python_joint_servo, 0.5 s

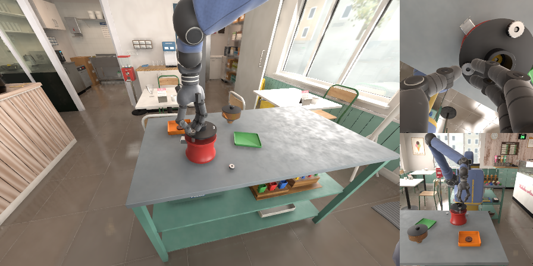R joints 150 18 -131 118 -48 41 -118, 620 -40 1038, 1 0 -100, 56 -83 0, 14, tips 0 -19 176, 15 17 178, -15 17 178. Torso joints 501. Camera 143 -14 1335, 82 -10 -57, -12 -99 0
arm.servo_j([2.612, 0.307, -2.281, 2.063, -0.836, 0.717, -2.068])
arm.gripper.move(0.014)
arm.move_thumb(0.000, -0.019, 0.176)
arm.move_index(0.015, 0.017, 0.178)
arm.move_middle(-0.015, 0.017, 0.178)
torso.move(0.501)

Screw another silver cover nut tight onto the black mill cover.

arm.servo_j([2.603, 0.304, -2.293, 2.073, -0.818, 0.699, -2.373])
arm.gripper.move(0.005)
arm.move_thumb(0.000, -0.014, 0.175)
arm.move_index(0.015, 0.012, 0.177)
arm.move_middle(-0.015, 0.012, 0.177)
